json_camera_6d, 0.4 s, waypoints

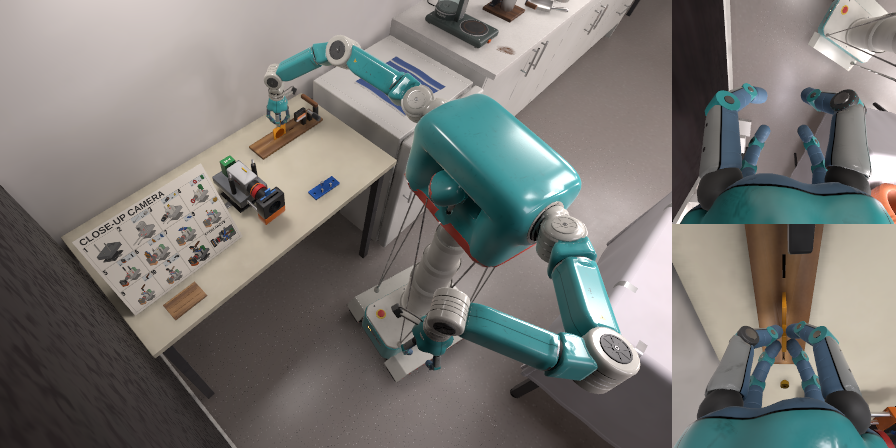R -230 -413 1679, -4 55 83, 2 83 -55, 10, tips 0 -11 123, 12 0 124, 0 12 124, -14 0 123. L 200 281 947, -4 56 83, -24 -81 54, 53, tips 0 33 123, 33 0 123, 0 -33 123, -33 0 123. Base. Camera 2064, 4 -56 -83
{"right": {"position": [-0.230, -0.413, 1.679], "rotation": [0.999, 0.010, 0.045, 0.017, 0.832, -0.555], "gripper": 0.010, "thumb": [0.000, -0.011, 0.123], "index": [0.012, 0.000, 0.124], "middle": [0.000, 0.012, 0.124], "ring": [-0.014, 0.000, 0.123]}, "left": {"position": [0.200, 0.281, 0.947], "rotation": [-0.971, 0.175, -0.165, -0.237, -0.810, 0.536], "gripper": 0.053, "thumb": [0.000, 0.033, 0.123], "index": [0.033, 0.000, 0.123], "middle": [0.000, -0.033, 0.123], "ring": [-0.033, 0.000, 0.123]}, "base": [0.000, 0.000, 0.000]}

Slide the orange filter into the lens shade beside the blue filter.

{"right": {"position": [-0.230, -0.413, 1.679], "rotation": [0.999, 0.015, 0.037, 0.008, 0.826, -0.564], "gripper": 0.000, "thumb": [0.000, 0.007, 0.112], "index": [-0.013, 0.000, 0.106], "middle": [0.000, -0.013, 0.106], "ring": [0.011, 0.000, 0.107]}, "left": {"position": [0.200, 0.281, 0.947], "rotation": [-0.971, 0.174, -0.165, -0.237, -0.811, 0.536], "gripper": 0.053, "thumb": [0.000, 0.033, 0.123], "index": [0.032, 0.000, 0.123], "middle": [0.000, -0.033, 0.123], "ring": [-0.033, 0.000, 0.123]}, "base": [0.001, 0.000, 0.000]}
